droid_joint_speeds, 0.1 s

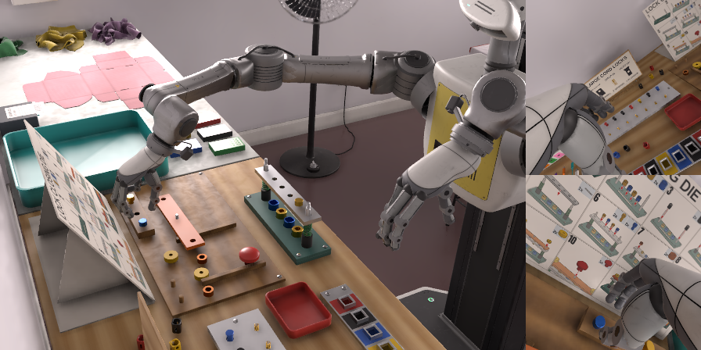R joints 82 49 -71 56 -107 59 -147, 834 -246 67, -1 0 -100, 100 -7 -1, 35, tips 14 25 134, 26 76 135, 6 76 136, -11 44 71. L joints 76 93 -38 134 90 -87 63, 518 319 296, 0 0 -100, -100 0 0, 104, tips 9 10 133, 25 -112 135, 7 -113 135, -11 -113 131. Torso joints 571. Base. Camera 1088 926 882, -37 -76 -53, -90 44 0

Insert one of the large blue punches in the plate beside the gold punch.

[-0.02, -0.02, -0.01, -0.02, -0.01, -0.03, 0.00, 0.66, 0.000, 0.000, 0.000, 0.000, 0.000, 0.000, 0.000, 0.000, 0.000, 0.000, 0.000, 0.000, 0.00, 0.00, 0.00, 0.00, 0.00, 0.00, 0.00, 0.00, 0.000, 0.000, 0.000, 0.000, 0.000, 0.000, 0.000, 0.000, 0.000, 0.000, 0.000, 0.000, 0.000, 0.000, 0.000, 0.00]
